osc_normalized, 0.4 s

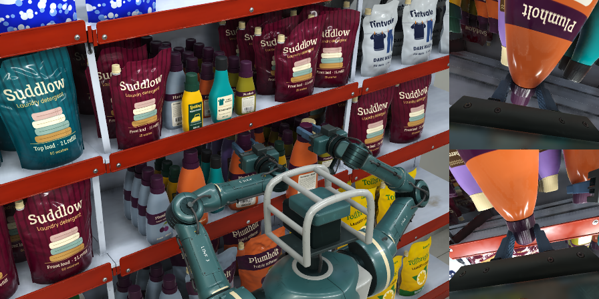R 396 -285 1311, 100 -1 0, 1 100 0, 38. L 493 -121 1263, 99 -13 5, 13 99 0, 49. Base. Camera -830 854 2121, 73 -50 -47, -56 -83 0

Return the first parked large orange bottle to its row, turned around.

[0.000, 0.000, 0.000, 0.000, 0.000, 0.000, 0.48, 0.002, 0.000, -0.010, 0.001, 0.008, 0.000, -0.21, 0.000, 0.000, 0.000]
